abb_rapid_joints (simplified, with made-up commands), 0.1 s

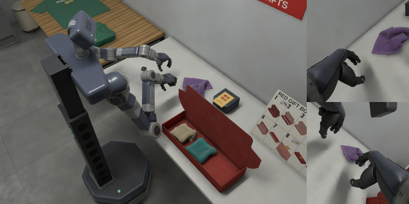R joints 44 30 -76 122 1 -90 40, 460 -114 137, 18 0 -98, 98 0 18, 50, tips 15 14 125, 24 79 126, 6 80 125, -10 40 66, -21 39 60. L joints 21 53 -70 96 16 -86 55, 548 45 133, 10 0 -100, -100 2 -10, 44, tips 15 -18 124, 24 -77 125, 6 -77 125, -10 -41 66, -22 -40 59. Torso joints 582. Base. Camera -267 -1130 1382, 34 58 -74, 81 -58 -7
T_ROB_R: MoveAbsJ [44.2,29.8,-76.1,122.3,0.6,-90.4,40.4], v10, fine, tool0;
T_ROB_R: g_MoveTo 50.3;
T_ROB_R: Set_thumb [15.2,14.3,124.8];
T_ROB_R: Set_index [23.6,79.3,125.7];
T_ROB_R: Set_middle [6.3,79.8,125.2];
T_ROB_R: Set_ring [-9.8,39.9,65.8];
T_ROB_R: Set_little [-21.1,39.4,59.7];
T_ROB_L: MoveAbsJ [21.3,52.8,-69.7,96.3,16.4,-86.4,54.8], v10, fine, tool0;
T_ROB_L: g_MoveTo 43.7;
T_ROB_L: Set_thumb [15.0,-18.1,124.4];
T_ROB_L: Set_index [23.6,-76.8,125.3];
T_ROB_L: Set_middle [6.3,-76.8,125.3];
T_ROB_L: Set_ring [-9.9,-40.6,65.8];
T_ROB_L: Set_little [-21.7,-39.6,59.3];
Set_torso [581.8];
Set_base [0.0,0.0,0.0];

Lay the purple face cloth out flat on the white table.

T_ROB_R: MoveAbsJ [44.3,29.7,-76.2,122.3,0.5,-90.3,40.4], v10, fine, tool0;
T_ROB_R: g_MoveTo 50.7;
T_ROB_R: Set_thumb [15.3,14.3,124.8];
T_ROB_R: Set_index [23.8,79.8,125.5];
T_ROB_R: Set_middle [6.3,80.0,125.5];
T_ROB_R: Set_ring [-9.8,39.7,65.1];
T_ROB_R: Set_little [-20.9,39.4,59.9];
T_ROB_L: MoveAbsJ [11.4,58.3,-65.9,80.6,20.2,-80.6,54.1], v800, fine, tool0;
T_ROB_L: g_MoveTo 44.8;
T_ROB_L: Set_thumb [15.2,-16.4,124.4];
T_ROB_L: Set_index [23.6,-77.1,125.3];
T_ROB_L: Set_middle [6.3,-76.3,125.3];
T_ROB_L: Set_ring [-9.9,-40.9,65.9];
T_ROB_L: Set_little [-21.0,-39.6,58.6];
Set_base [-0.1,-0.1,0.0];
